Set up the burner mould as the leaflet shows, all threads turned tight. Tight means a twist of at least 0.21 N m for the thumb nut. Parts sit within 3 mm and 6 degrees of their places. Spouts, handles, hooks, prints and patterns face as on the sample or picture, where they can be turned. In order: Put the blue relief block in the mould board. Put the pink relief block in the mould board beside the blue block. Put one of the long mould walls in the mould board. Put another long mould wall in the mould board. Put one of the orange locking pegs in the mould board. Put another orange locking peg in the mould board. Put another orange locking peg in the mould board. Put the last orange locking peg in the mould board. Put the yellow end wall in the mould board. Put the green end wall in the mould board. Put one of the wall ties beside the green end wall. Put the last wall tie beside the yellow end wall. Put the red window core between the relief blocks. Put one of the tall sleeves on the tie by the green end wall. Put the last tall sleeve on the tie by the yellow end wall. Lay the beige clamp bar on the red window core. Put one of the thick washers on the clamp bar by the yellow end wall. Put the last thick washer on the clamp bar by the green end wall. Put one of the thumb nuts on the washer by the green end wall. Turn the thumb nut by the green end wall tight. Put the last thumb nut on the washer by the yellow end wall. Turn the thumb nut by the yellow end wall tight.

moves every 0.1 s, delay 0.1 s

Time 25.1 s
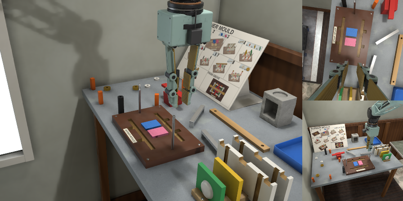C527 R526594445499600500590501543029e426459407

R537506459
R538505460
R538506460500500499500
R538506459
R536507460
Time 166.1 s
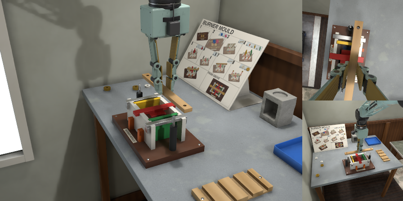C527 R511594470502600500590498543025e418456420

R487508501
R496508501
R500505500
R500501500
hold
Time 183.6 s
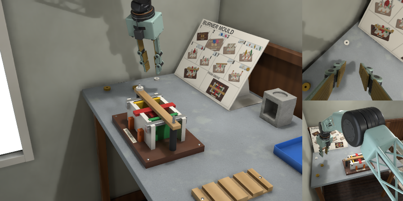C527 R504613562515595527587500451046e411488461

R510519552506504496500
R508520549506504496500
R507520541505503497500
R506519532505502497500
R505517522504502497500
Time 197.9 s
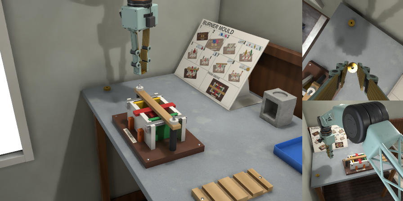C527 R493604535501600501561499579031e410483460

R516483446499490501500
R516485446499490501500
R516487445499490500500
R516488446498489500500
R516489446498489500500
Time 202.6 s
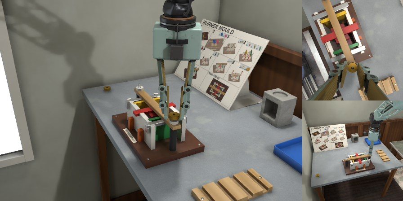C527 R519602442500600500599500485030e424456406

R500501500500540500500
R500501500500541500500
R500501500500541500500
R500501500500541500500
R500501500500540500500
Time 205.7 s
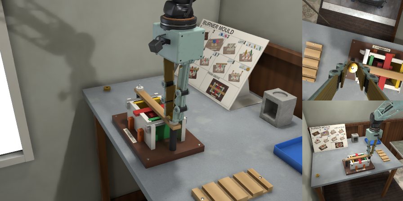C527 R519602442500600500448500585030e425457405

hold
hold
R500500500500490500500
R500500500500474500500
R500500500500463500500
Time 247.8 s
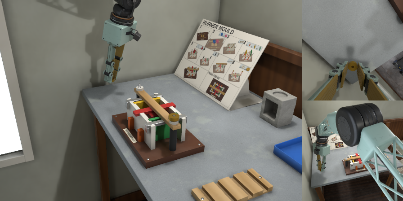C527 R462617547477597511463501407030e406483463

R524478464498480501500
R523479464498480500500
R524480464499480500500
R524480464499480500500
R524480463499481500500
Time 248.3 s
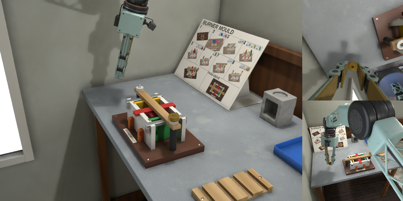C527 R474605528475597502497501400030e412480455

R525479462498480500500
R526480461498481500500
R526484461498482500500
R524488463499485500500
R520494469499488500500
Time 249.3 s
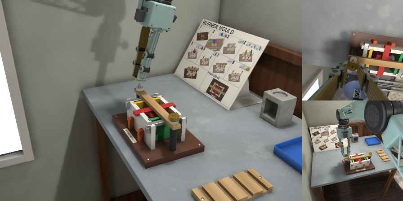C527 R493596498476597489543501410030e421479442

hold
R500501500
R500504500
R500506500
R500507500
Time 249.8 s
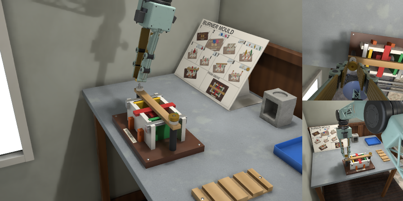C527 R493596498477597489543500410030e421479443

R500506500
R500506500
R500505499
R500505499
R500503500
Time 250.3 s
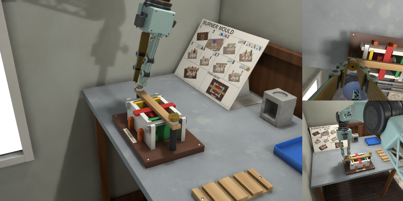C527 R493600498477597489543500410030e421480443

R500502500
hold
hold
R500501499500500500513
hold
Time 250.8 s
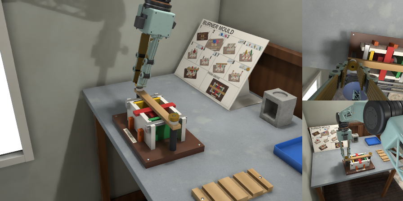C527 R493601498477597489543500410030e421481443

hold
hold
R500500501501500498500
R500501500503500494500
R499502500505500490500
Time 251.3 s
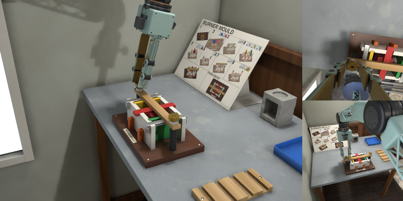C527 R493601498478597489543500410044e421480443

R498502499506500487500
R498502500506500487500
R498501500505500488500
R499500500504491492500
R499500500502476496500
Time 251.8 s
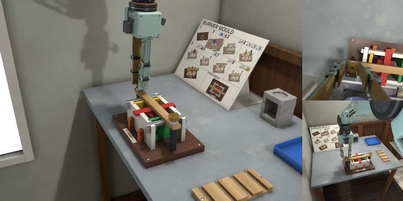C527 R493603498497600498543500410044e411462438

R500499500501465499500
R501500500500462500500
R501499500500461501500
R500500500500461500500
R500501500500461500500
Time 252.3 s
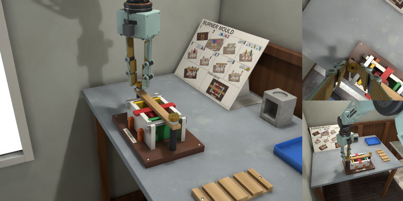C527 R492603498500600500585500448044e410459437

R500500500500461500500
R501500500500461500500
R500500500500461500500
R500500500500462500500
R500500500500462500500
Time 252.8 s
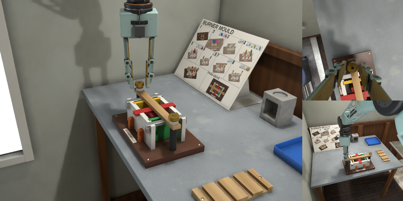C527 R492603498500600500599500517044e410459437

R500500500500461500500
R500500500500461500500
R500500500500462500500
R500500500500462500500
R500500500500461500500
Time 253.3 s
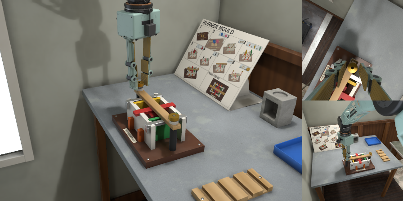C527 R492603498500600500564500577044e410459437

R500500500500461500500
R500500500500461500500
R500499500500461500500
R500500500500462500500
R500500500500462500500
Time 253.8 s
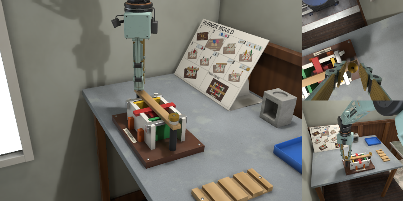C527 R492603498500600500498500600044e410459437

R500500500500470500500
R500500500500485500500
R500500500500496500500
hold
R500501500500500500475
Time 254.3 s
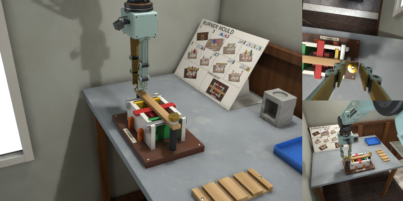C527 R492603498500600500457500590044e410459437

hold
hold
hold
hold
R500499500
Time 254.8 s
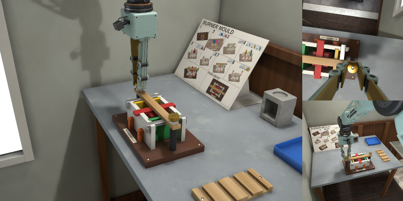C527 R492603498500600500457500590030e410459437

R500499500500510500500
R500499500500526500500
R500499500500538500500
R500499500500542500500
R500499500500542500500
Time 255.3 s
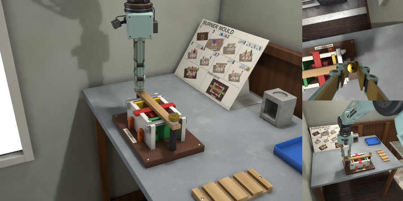C527 R492603498500600500496500600030e410459437

R500499500500542500500
R500499500500542500500
R500499500500543500500
R500499500500543500500
R500499500500542500500
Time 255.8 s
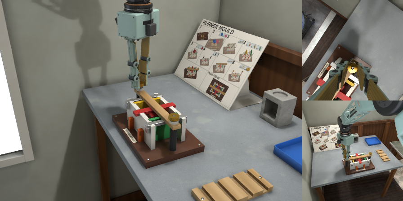C527 R492603498500600500567500574030e410459437

R500499500500542500500
R500499500500542500500
R500499500500543500500
R500499500500543500500
R500499500500542500500
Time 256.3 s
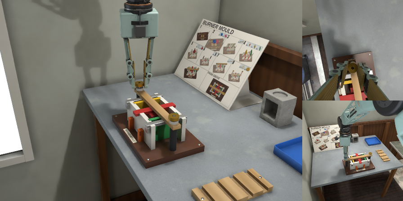C527 R492603498500600500600500506030e410459437

R500499500500542500500
R500499500500542500500
R500499500500543500500
R500499500500543500500
R500499500500542500500
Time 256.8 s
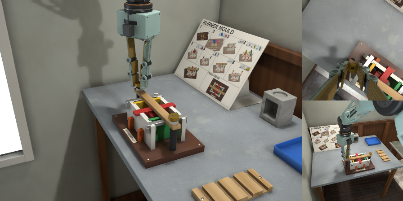C527 R492603498500600500575500434030e410459437

R500499500500542500500
R500499500500542500500
R500499500500542500500
R500499500500542500500
R500499500500543500500
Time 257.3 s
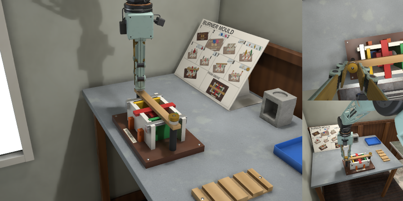C527 R492603498500600500508500400030e410459438

R500499500500543500500
R500499500500542500500
R500499500500542500500
R500499500500542500500
R500499500500543500500
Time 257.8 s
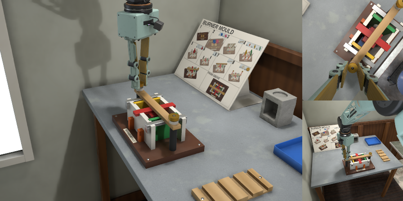C527 R492603498500600500436500423030e410459438

R500499500500542500500
R500499500500542500500
R500499500500542500500
R500499500500543500500
R500499500500542500500
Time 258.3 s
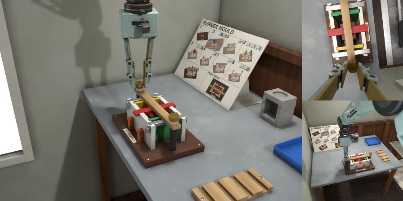C527 R492603498500600500401500490030e410459438

R500499500500543500500
R500499500500543500500
R500499500500542500500
R500499500500533500500
R500499500500517500500
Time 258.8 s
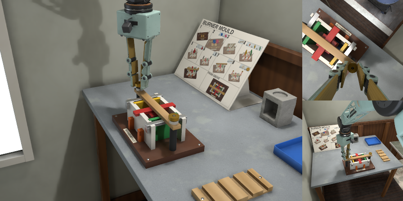C527 R492603498500600500421500562030e410460438

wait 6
R500498500
hold
hold
R500498500500500500513
hold
hold
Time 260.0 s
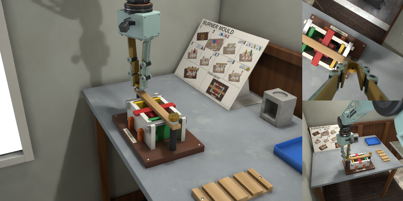C527 R492603498500600500427500568030e410460438

hold
R500501500500491500500
R500501500500475500500
R500500500500463500500
R500500500500459500500
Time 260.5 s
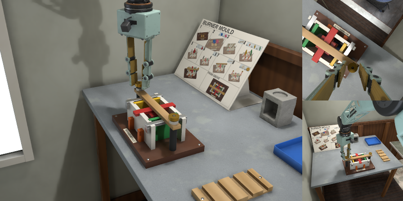C527 R492603498500600500417500556043e410459438

R500500500500459500500
R500500500500459501500
R500500500500459501500
R500500500500459500500
R499501499500459500500
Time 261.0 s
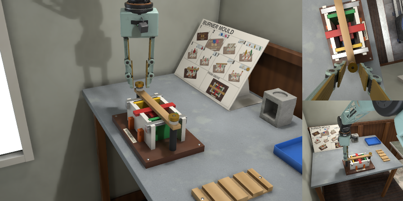C527 R492603498500600500401500484043e410460438

R499500500500459500500
R500500500500460500500
R500500500500459500500
R501500500500459500500
R501500500500459500500
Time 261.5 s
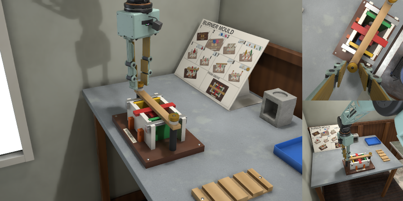C527 R492603498500600500439500421043e410459438

R500500500500460500500
R500500500500460500500
R500499500500459500500
R500499500500459500500
R500500500500459500500
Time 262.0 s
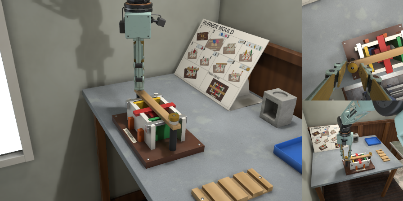C527 R492603498500600500509500400043e410459438

R500500500500459500500
R500500500500459500500
R500500500500459500500
R500500500500459500500
R500500500500460500500
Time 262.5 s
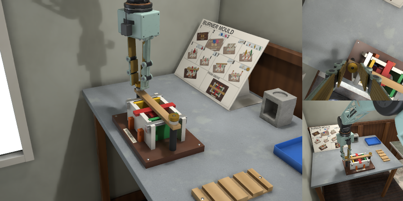C527 R492603498500600500575500434043e410459437

R500500500500460500500
R500500500500459500500
R500500500500459500500
R500500500500459500500
R500500500500460500500
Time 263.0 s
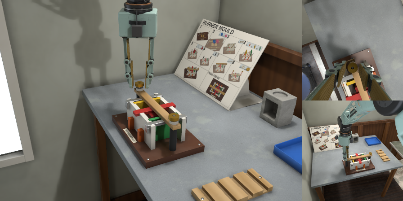C527 R492603498500600500600500502043e410459437

R500500500500459500500
R500500500500459500500
R500500500500459500500
R500500500500459500500
R500500500500459500500
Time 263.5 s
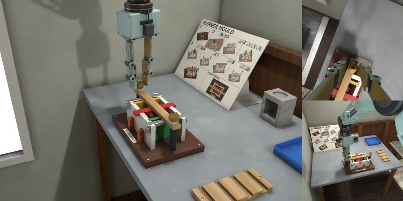C527 R492603498500600500572500570043e410459437

R500500500500469500500
R500500500500485500500
R500500500500496500500
hold
R500500500500500500475
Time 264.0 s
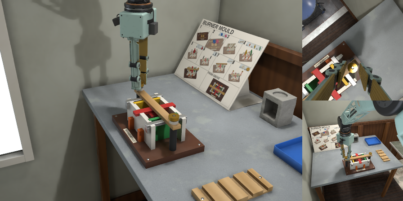C527 R492603498500600500535500594043e410459437

hold
hold
hold
hold
hold
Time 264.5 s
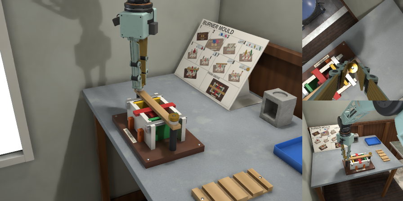C527 R492603498500600500535500594030e410459437

R500500500500510500500
R500500500500525500500
R500500500500537500500
R500500500500541500500
R500500500500541500500
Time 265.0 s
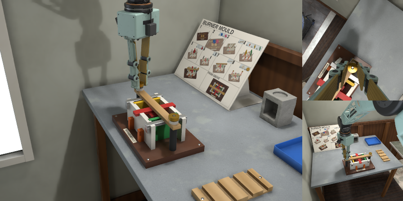C527 R492603498500600500568500574030e410459437

R500500500500541500500
R500500500500540500500
R500500500500541500500
R500500500500541500500
R500500500500541500500
